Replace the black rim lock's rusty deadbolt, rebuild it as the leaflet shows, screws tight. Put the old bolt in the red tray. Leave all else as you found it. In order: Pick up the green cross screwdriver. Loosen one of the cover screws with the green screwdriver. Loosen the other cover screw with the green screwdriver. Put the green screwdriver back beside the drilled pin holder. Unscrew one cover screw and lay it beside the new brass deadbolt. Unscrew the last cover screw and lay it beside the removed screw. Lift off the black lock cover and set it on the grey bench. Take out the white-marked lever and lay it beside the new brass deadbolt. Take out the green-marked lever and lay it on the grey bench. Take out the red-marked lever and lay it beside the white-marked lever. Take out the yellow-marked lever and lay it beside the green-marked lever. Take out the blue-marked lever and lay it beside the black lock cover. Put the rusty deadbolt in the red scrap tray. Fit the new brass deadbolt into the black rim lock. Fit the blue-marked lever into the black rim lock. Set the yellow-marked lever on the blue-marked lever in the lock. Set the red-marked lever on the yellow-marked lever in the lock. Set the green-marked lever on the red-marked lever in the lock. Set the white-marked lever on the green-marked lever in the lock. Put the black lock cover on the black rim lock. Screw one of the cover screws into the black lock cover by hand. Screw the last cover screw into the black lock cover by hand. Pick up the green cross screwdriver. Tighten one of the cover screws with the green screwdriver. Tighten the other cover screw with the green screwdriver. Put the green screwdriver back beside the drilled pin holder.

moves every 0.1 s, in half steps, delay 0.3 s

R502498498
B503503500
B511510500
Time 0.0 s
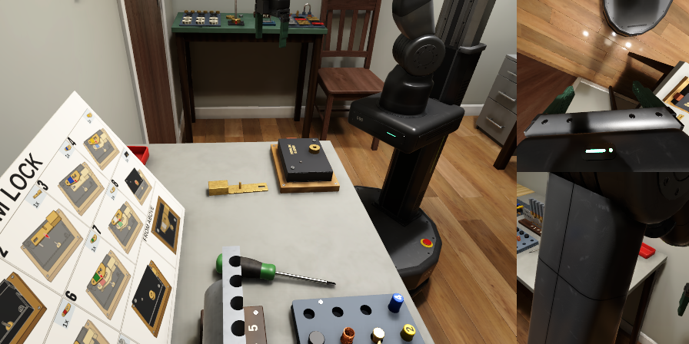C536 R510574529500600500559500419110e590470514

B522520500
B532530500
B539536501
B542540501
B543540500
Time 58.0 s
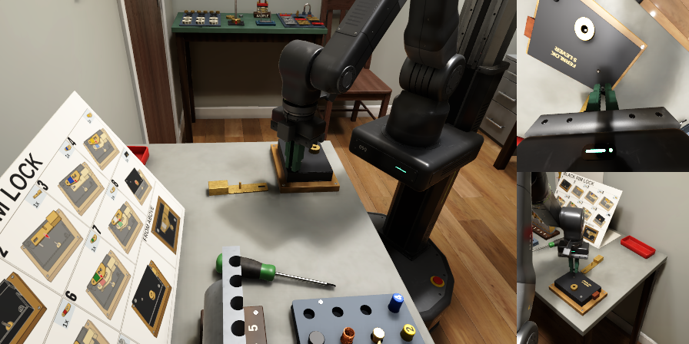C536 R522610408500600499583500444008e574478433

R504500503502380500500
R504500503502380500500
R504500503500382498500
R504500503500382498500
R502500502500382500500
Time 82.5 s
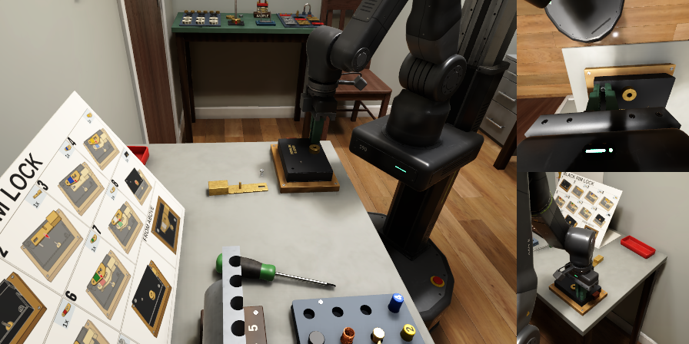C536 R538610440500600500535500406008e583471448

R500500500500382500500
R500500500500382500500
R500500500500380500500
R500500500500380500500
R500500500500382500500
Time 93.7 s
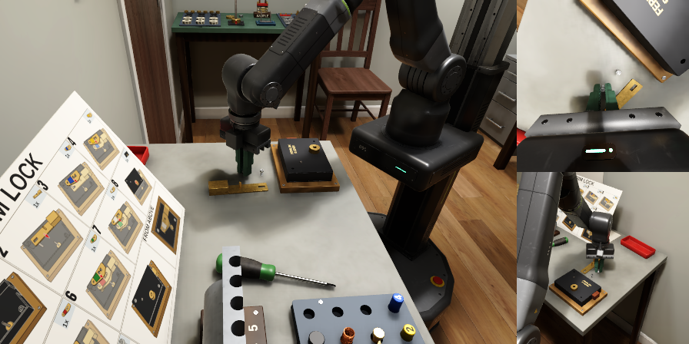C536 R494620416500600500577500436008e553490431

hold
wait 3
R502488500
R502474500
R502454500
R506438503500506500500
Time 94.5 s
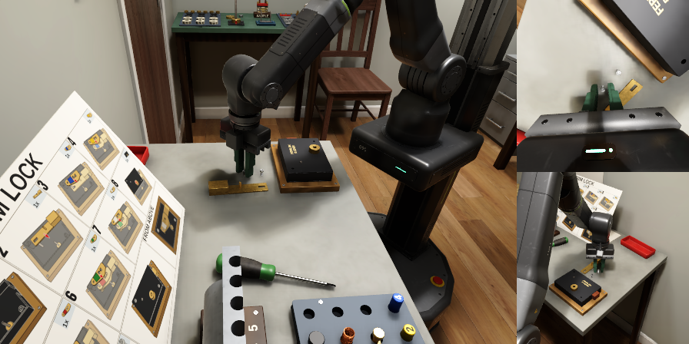C536 R495620416500600500577500436018e553490432

R510434504500512500500
R513442504500520500500
R521452506500534500518
R533460510500552500500
R546472514500572500500
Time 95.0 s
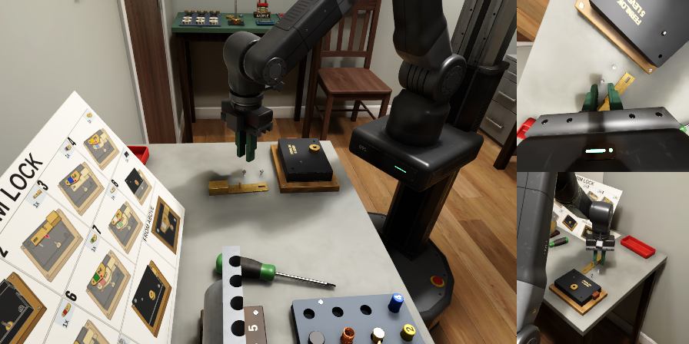C536 R496606416500600500573500431018e561483436

R560486516500592500500
R566496517500604500500
R568500519500608500500
R568500519500608500500
R568498519500608500500
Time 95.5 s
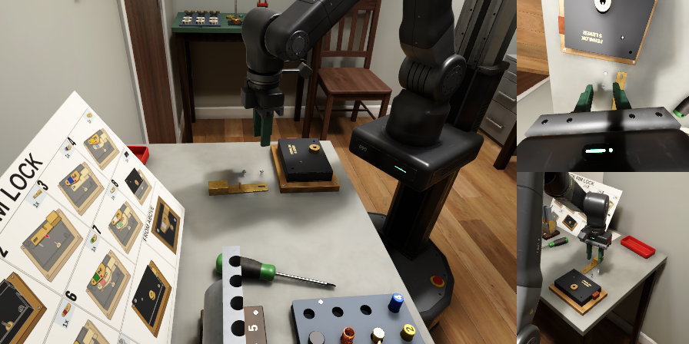C536 R507598419500600500516500401036e573476441

R566498519500608500500
R566498519500606500500
R558500516500596500500
R550500514500580500500
R537500510500560500500
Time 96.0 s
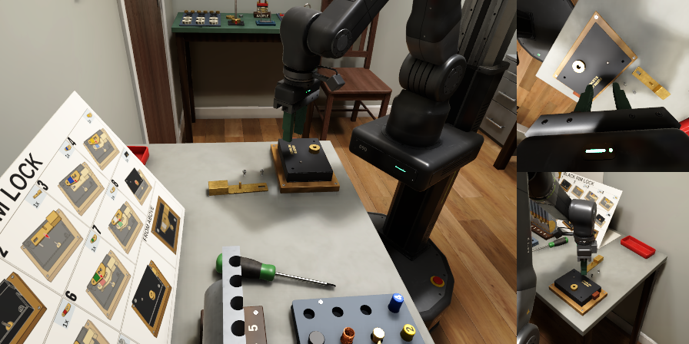C536 R525598425500600500424500435036e585471447

R525498506498540500500
R515498505500524500500
hold
hold
hold
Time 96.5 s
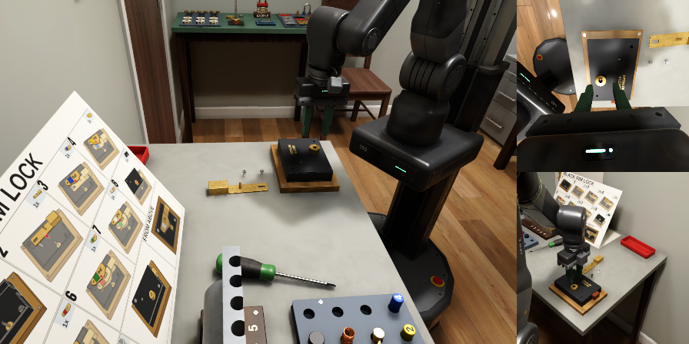C536 R536598427500600500401500488036e591469450

R500512500
R500524500498500500500
R500536500
R500544500
R500540500500500498500
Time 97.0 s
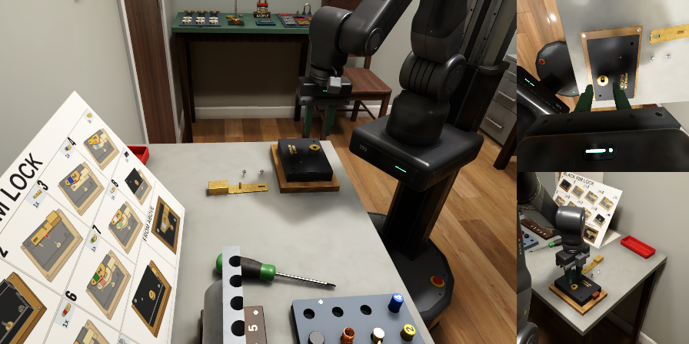C536 R536600427500600500400500491036e589469448

R500528500
R502514500
R502504502
hold
R500498500500498500464
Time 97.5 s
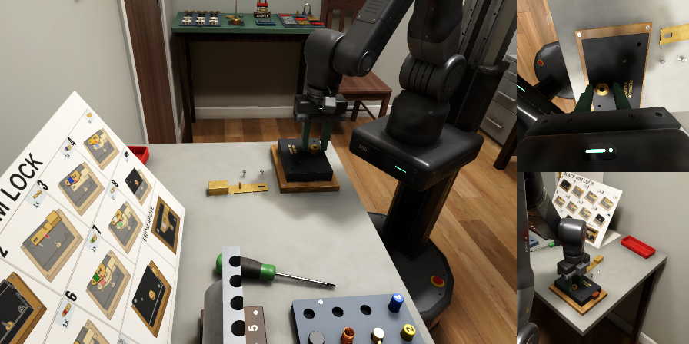C536 R536610427501600500400501491036e582472443

hold
R502500500
hold
hold
hold
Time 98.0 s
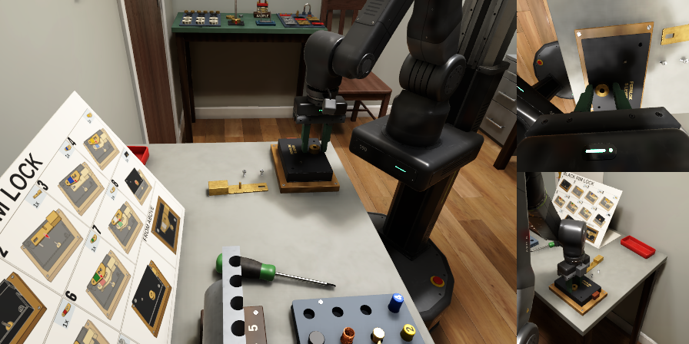C536 R536610427501600500401501490031e582472443

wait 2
R500484500
R498468500
R486458502
R469458503
R441472502
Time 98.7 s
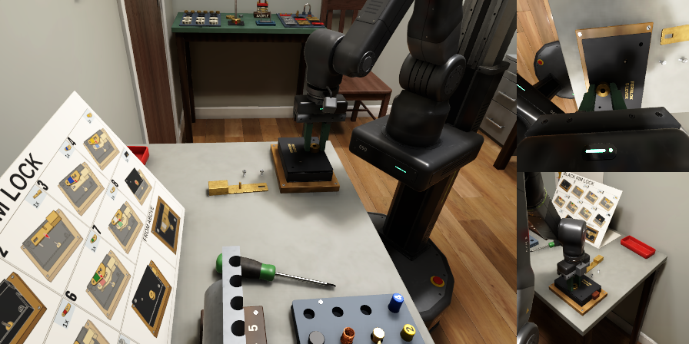C536 R536607427501600500401501490026e584471445

R416488504
R396498505
R386498505
R382498505
R386500505
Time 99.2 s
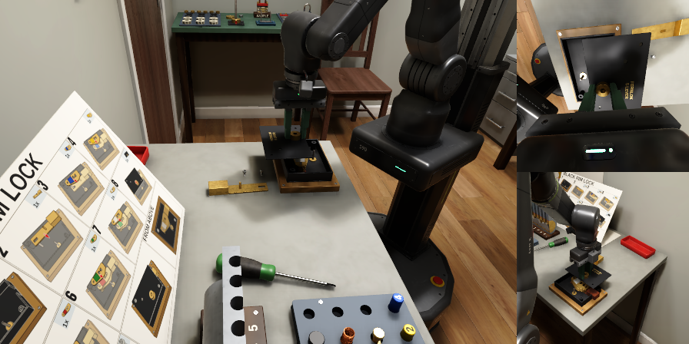C536 R518601428501600500401502490026e576474445

R400508504
R418514503
R445518503
R465522502
R480522501
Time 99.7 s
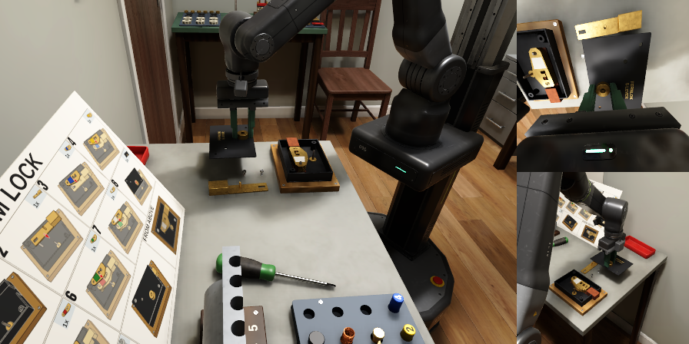C536 R489604429502600500401502490026e557484442

R486522500
R490526500
R492528501
R494532501
R498534500
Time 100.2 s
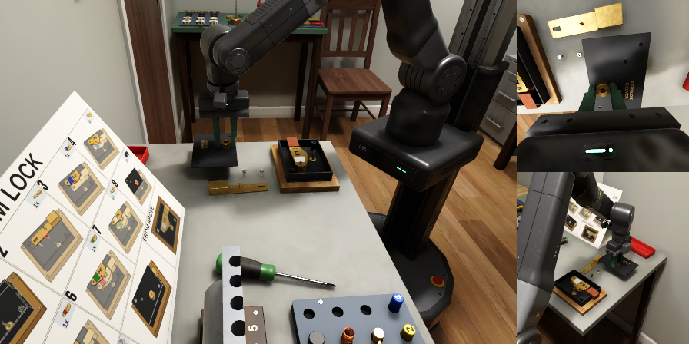C536 R482611430501600500401501490026e549490440

R500532500
R502526500
R502514500
R502502500
hold
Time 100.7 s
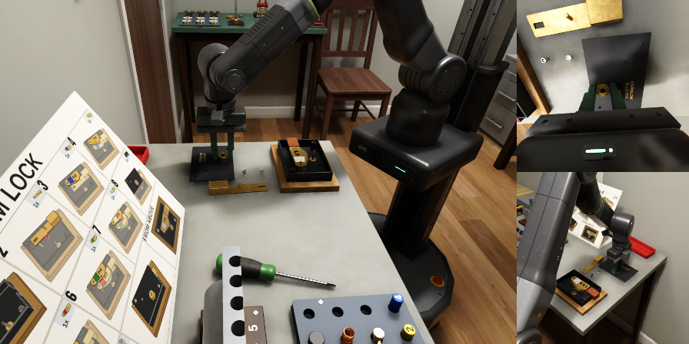C536 R481620430501600500401501490026e544495438

hold
R502496500
hold
hold
hold
R502500500500500500510
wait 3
R502492500
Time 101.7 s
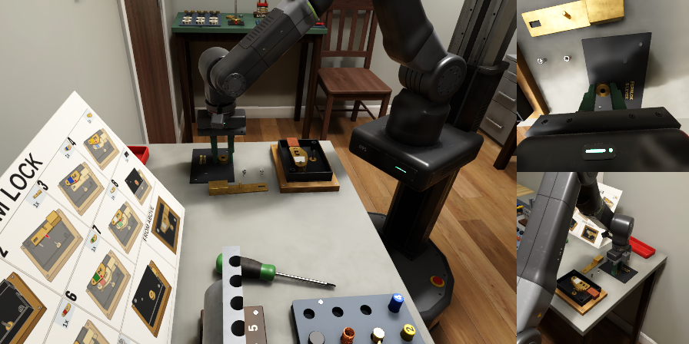C536 R481621430501600500401501490036e544495438

R502480500
R504464501
R510446500
R516436501
R528440501
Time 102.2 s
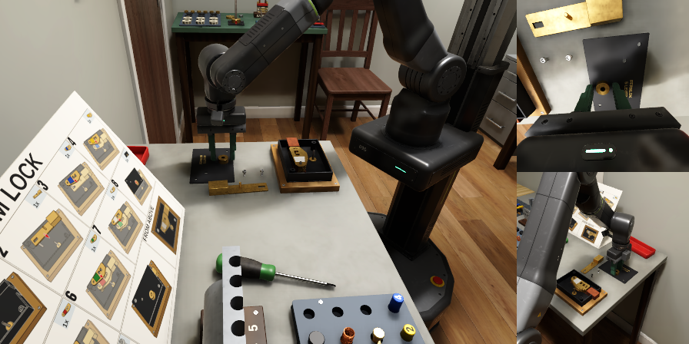C536 R481617430501600500401501490036e546493439

R545452499498498500512
R569464499
R591474501500498500500
R607486502
R613496501500498500500
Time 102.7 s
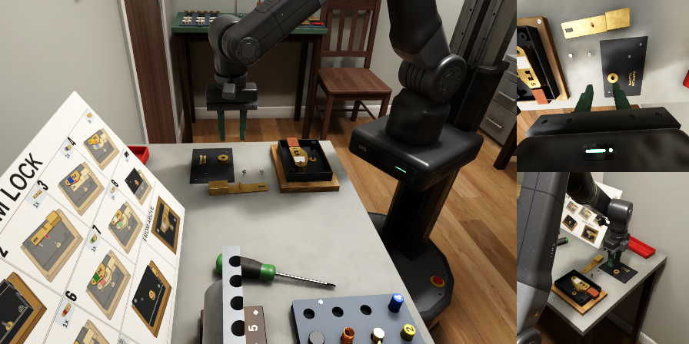C536 R491603430501600499401501489036e559483443

R613500501500498500500
R601504501
R577512501
R551522500
R526528500
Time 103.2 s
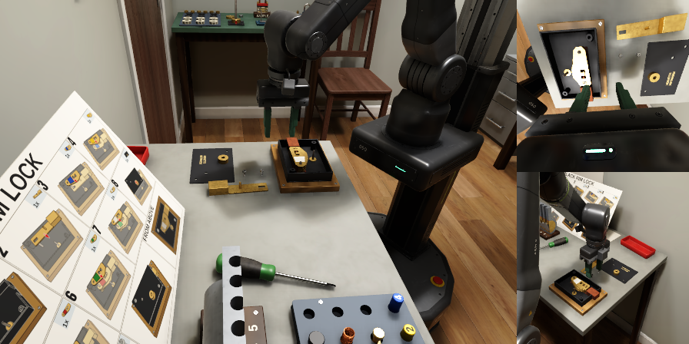C536 R520602430500600500401500487048e578473446

R510526502500498500500
R502514500
R500502500
hold
hold
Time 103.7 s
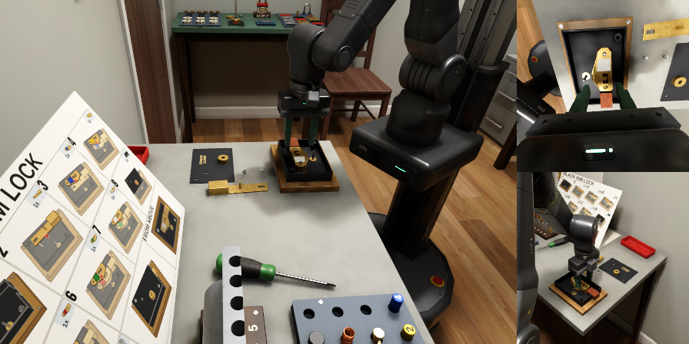C536 R527608430500600500401500487048e578473444

R500508500500500500493
R500516500
R500520502
R498518502500502500500
R500512500
hold
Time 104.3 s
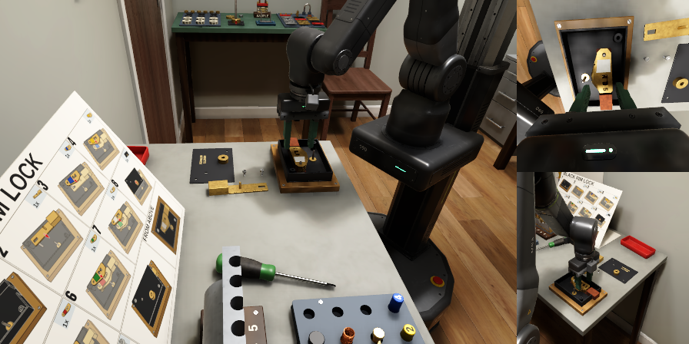C536 R527610430500600500401500487048e576475443

hold
R500498502500500500487
hold
hold
hold
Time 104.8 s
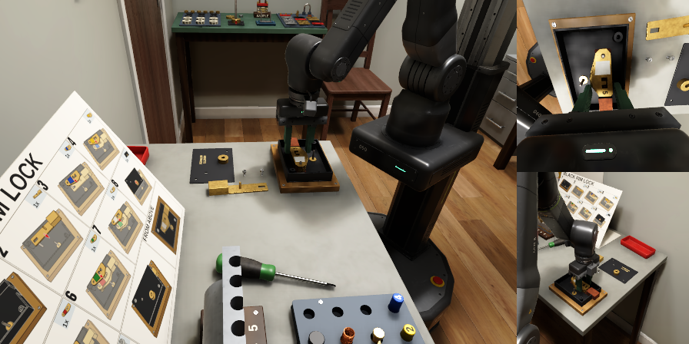C536 R527612430500600500401500487036e574475442

hold
R502498500500500500490
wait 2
R502488500
R502476500
R502468500
R500466500
R495474493
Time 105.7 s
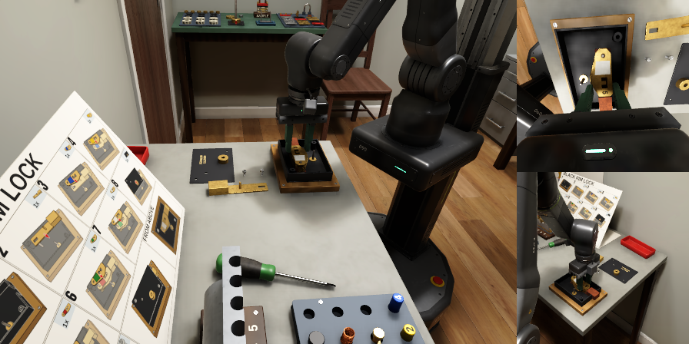C536 R527610430501600500401501487036e576474443

R489486482
R475494457
R460498435
R449500415
R443500405
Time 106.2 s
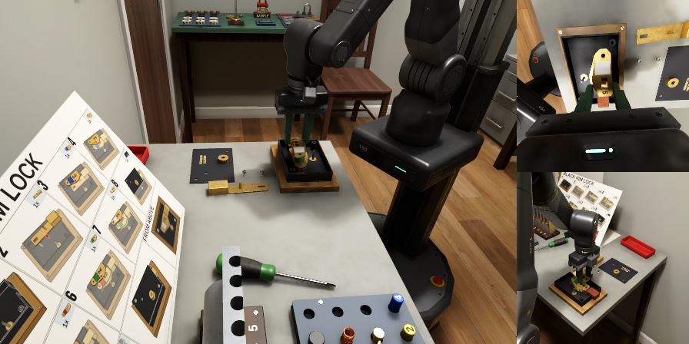C536 R523604425501600500401501487036e578473443

R441502403
R444508410
R459516430
R473524453
R484530473
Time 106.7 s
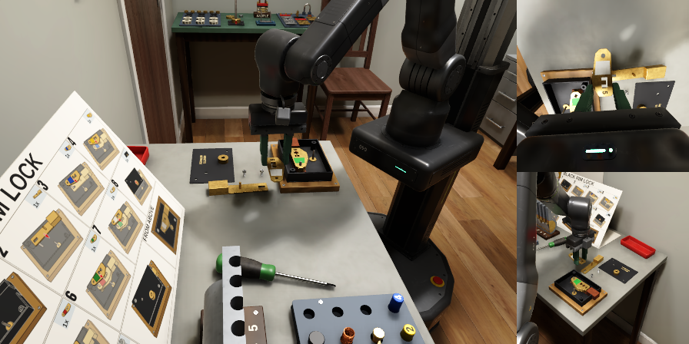C536 R508605400501600500401501487036e568482429

R489534482
R494540489
R495544493
R498542498
R500534500
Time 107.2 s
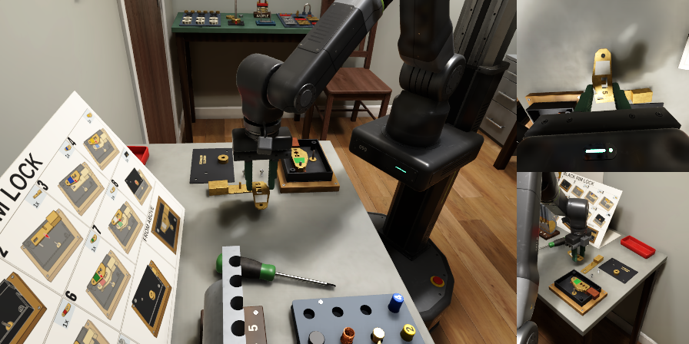C536 R503615392501600500401501487036e561490421

R502518502
hold
hold
hold
R502500500500500498510
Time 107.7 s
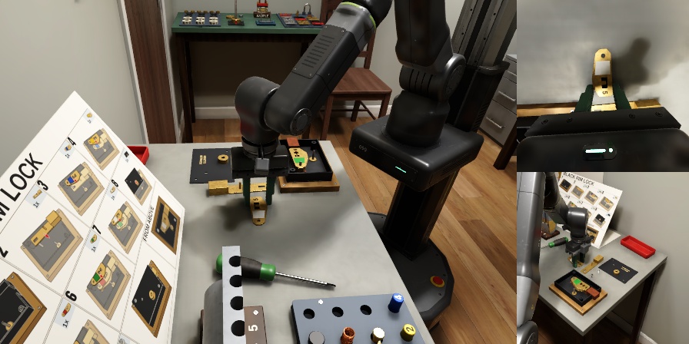C536 R503622391501600500401500487036e558494419

R502500500500500500506
hold
hold
R500498502
R502484502
R502466502
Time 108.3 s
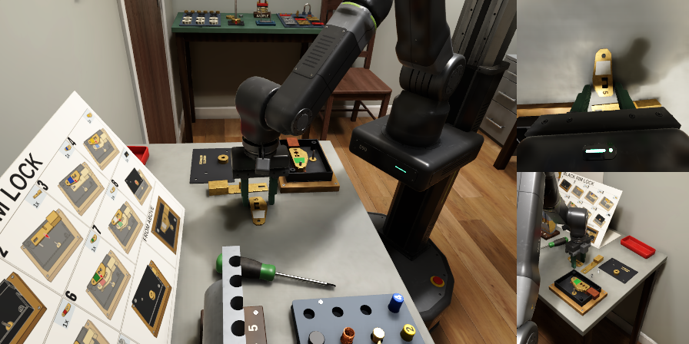C536 R503622391500600500401500487045e558494418

R505448505
R508438512
R513438520
R519446530500500498507
R531456548
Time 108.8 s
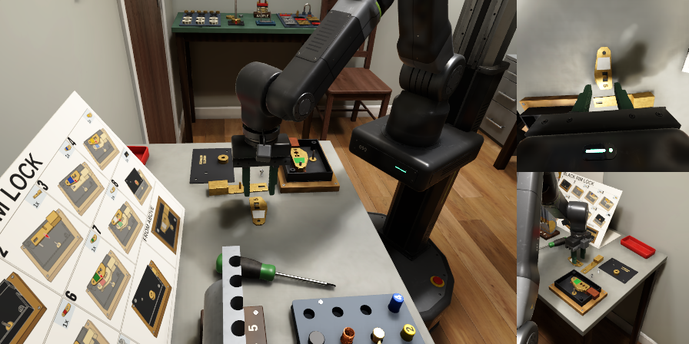C536 R504612393500600500401500487042e562488423

R542466566500500500500
R553480584
R559492595
R561498597
R558500591
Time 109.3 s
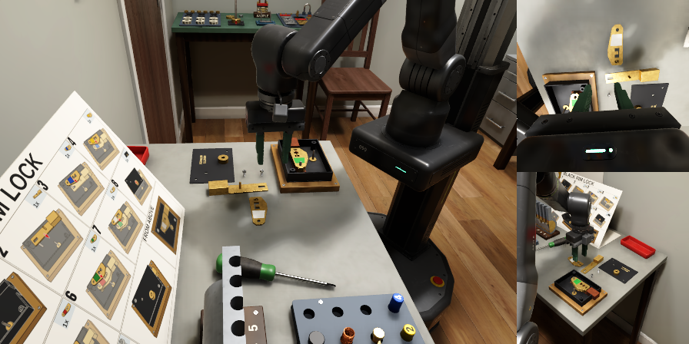C536 R513601407501600499401501487049e573478435

R547510571
R534520550
R518526527502500500500
R506528511
R504518503
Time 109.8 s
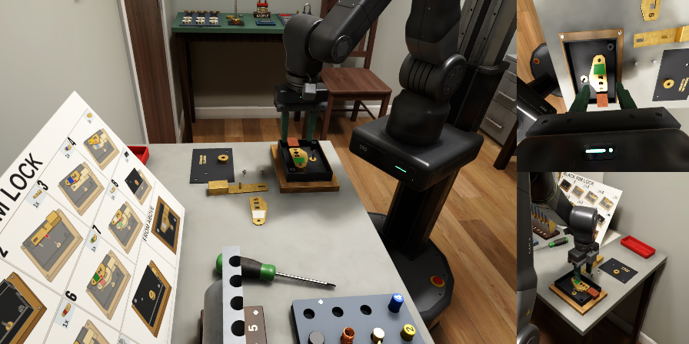C536 R526604429501600499401501487049e580472446

hold
hold
hold
R500510500500500502497
R500522500
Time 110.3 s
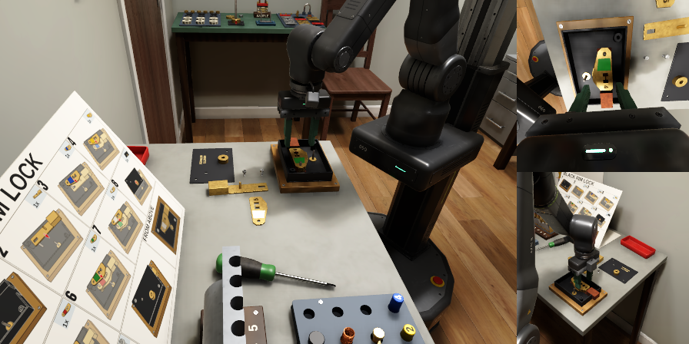C536 R527607430501600500401501487049e578473444

R500526500500498500500
R500524500
R502514502
hold
hold
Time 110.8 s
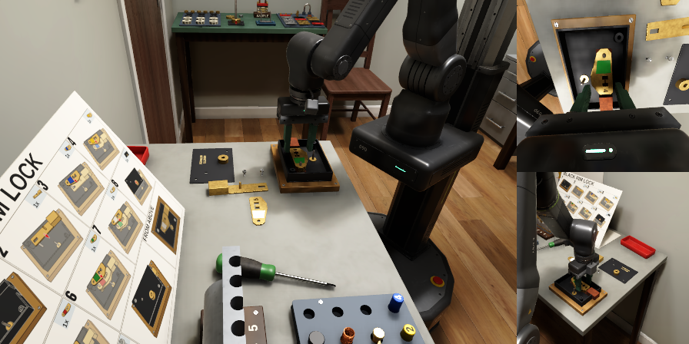C536 R527613430500600500401500486046e574475442

R502498500500500502487
hold
R502500500500500500500
hold
hold
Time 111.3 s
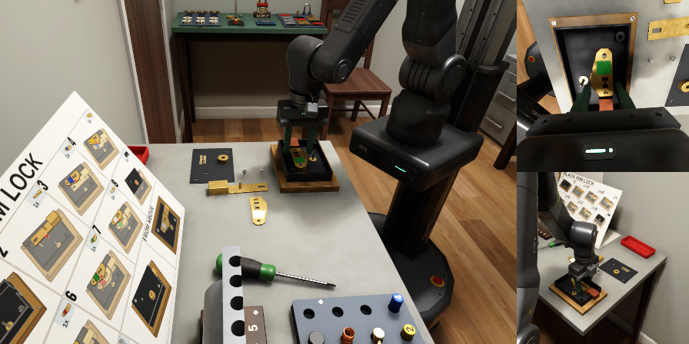C536 R527613430499600500401499486046e574475441

hold
hold
R500498500500500500491
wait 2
R502486500
R502474500
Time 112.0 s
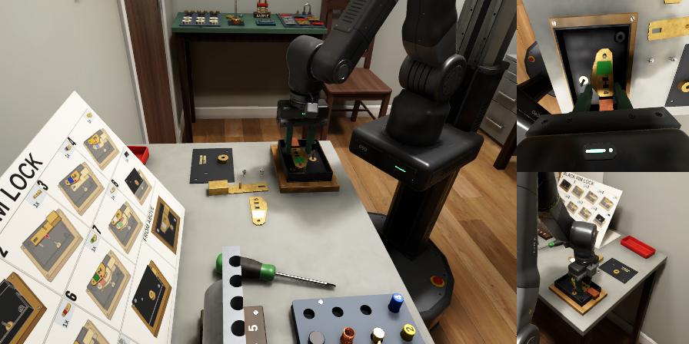C536 R527613430500600500401500486040e574476441

R502464502
R502462500
R505472493
R511484482
R523494461
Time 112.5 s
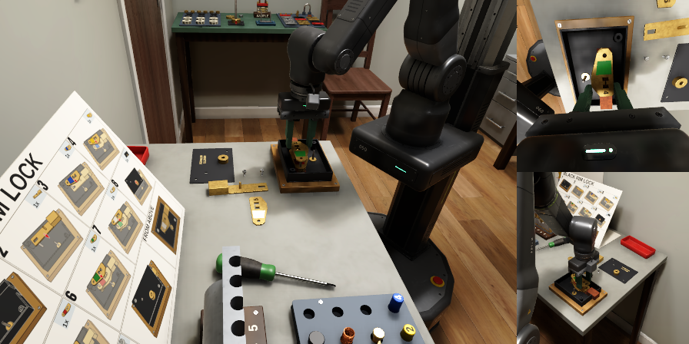C536 R527606430500600500401500486040e579473445

R536498439
R550498419
R556500408
R556504408
R550510417
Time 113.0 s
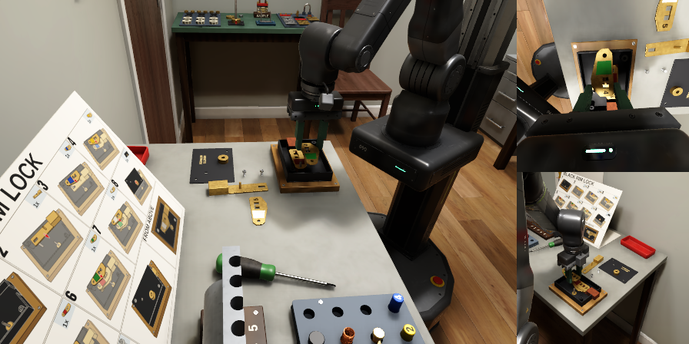C536 R535604417500600501401500486040e585472441

R538520440
R525526460
R516530474
R511534484
R508540491
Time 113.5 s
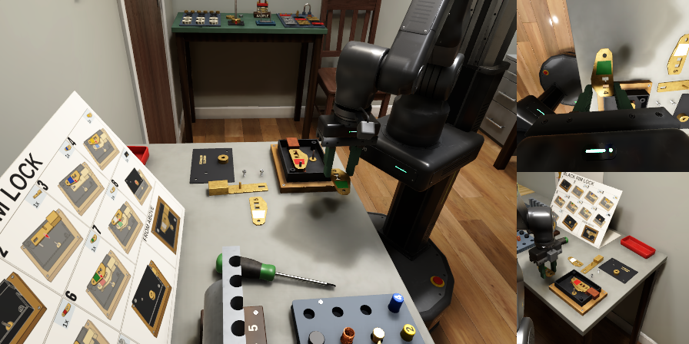C536 R546609398500600501401500486040e588474430

R505542495
R502540498
R500534500
R500518502
R502504502
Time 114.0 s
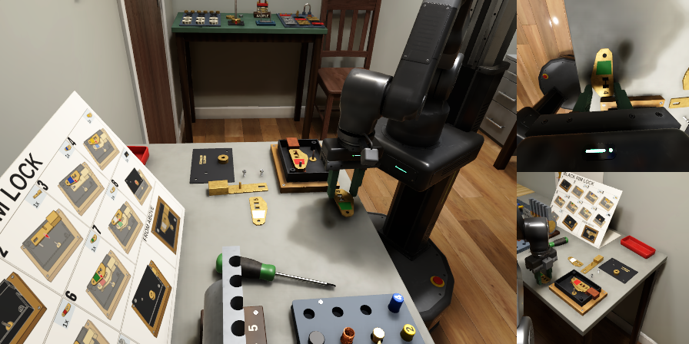C536 R548620394500600500401500486040e584480421

hold
hold
R500500500500500500510
R500500500500500500506
hold
R502500502
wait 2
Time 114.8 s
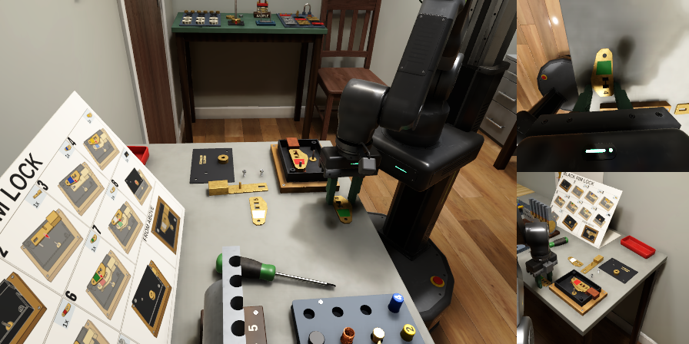C536 R548622394500600500401500486040e583481419

R500498502
R500486502
R500468502
R499450506
R496440512
R491440519
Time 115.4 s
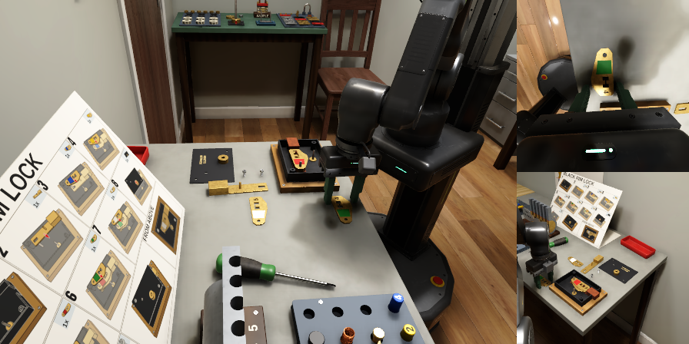C536 R548620394500600500401500486046e584479422

R485448528
R475456542500500500503
R466464557
R455478576
R449490589
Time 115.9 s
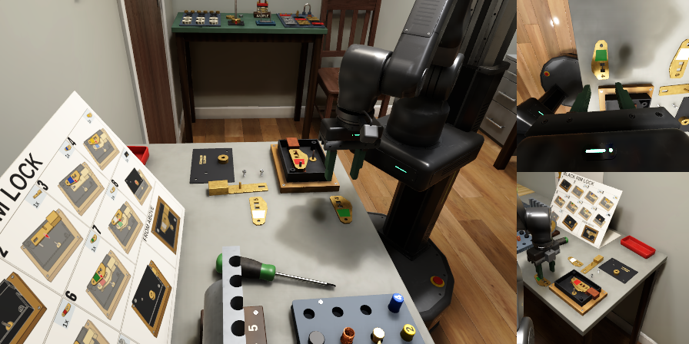C536 R545605399500600500401500486046e589472435

R448496593
R451500587
R460512568
R472522546
R486528524
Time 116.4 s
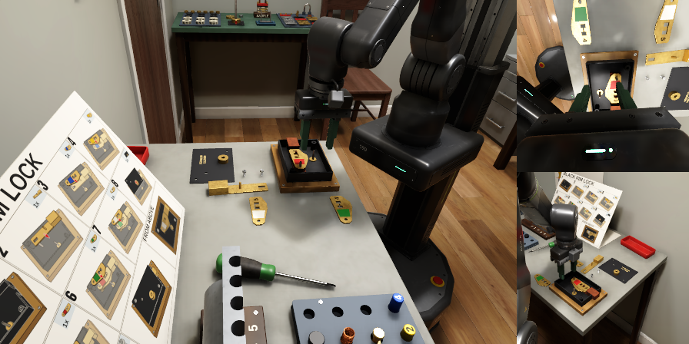C536 R532601421500600499401500486049e585471446

R496528512
R501518504
hold
hold
R500512498500500500491
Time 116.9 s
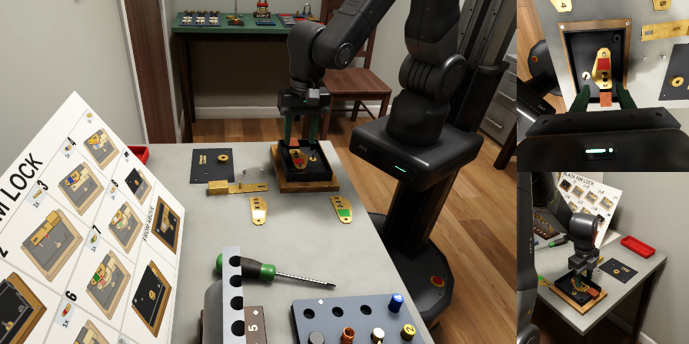C536 R527607430500600500401500486049e578473444

R498524498
R496528499
R498526500
R500516500
hold
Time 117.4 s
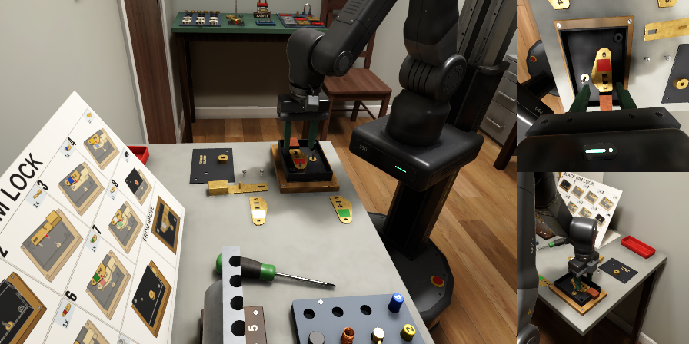C536 R527611430500600500401500486049e575475442

hold
R502500502500502500487
hold
hold
hold
